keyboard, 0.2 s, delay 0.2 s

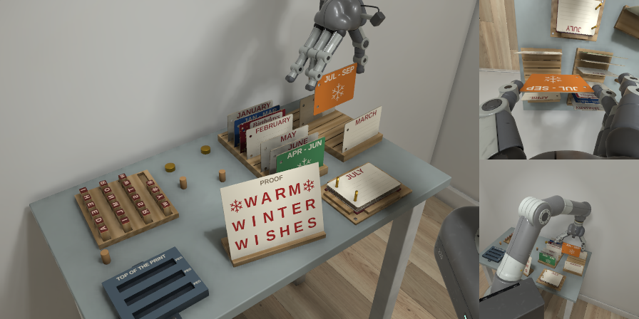R 214 484 978, -2 99 -11, -80 -8 -59, 133, tips 0 -81 176, 30 111 167, 0 75 178, -30 114 166. Base. Camera 692, -1 60 80, 100 2 0

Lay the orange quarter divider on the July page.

> d11 f6 s44 k1 l2 x15
